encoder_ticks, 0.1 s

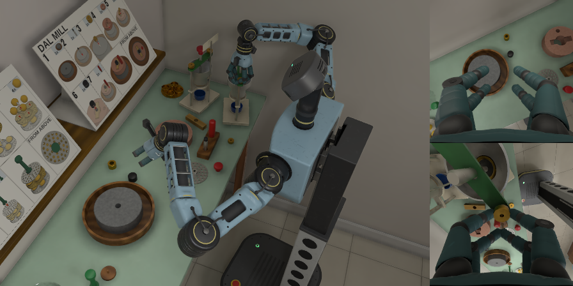R joints 128 71 -112 114 -67 92 51, 411 -270 258, 1 15 -99, -99 14 1, 20, tips 19 -17 130, 19 19 130, -19 4 126, -19 -6 127. L joints 112 81 -88 128 -94 81 -59, 467 283 299, 55 -7 -83, -27 -96 -10, 39, tips 18 27 131, 19 -28 131, -19 -27 131, -19 27 131. Torso joints 732. Base. Camera -149 1011 1386, 31 -61 -73, -87 -49 4
3509,2854,778,3350,1287,3096,2627,20,19,-17,130,19,19,130,-19,4,126,-19,-6,127,3326,2971,1048,3508,976,2967,1373,39,18,27,131,19,-28,131,-19,-27,131,-19,27,131,732,0,0,2048

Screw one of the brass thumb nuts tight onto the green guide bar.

3552,2870,745,3387,1229,3063,3105,5,19,14,112,19,-27,97,-19,-29,99,-19,27,100,3327,2972,1049,3508,977,2968,1374,39,18,27,131,19,-28,131,-19,-27,131,-19,27,131,732,0,0,2048
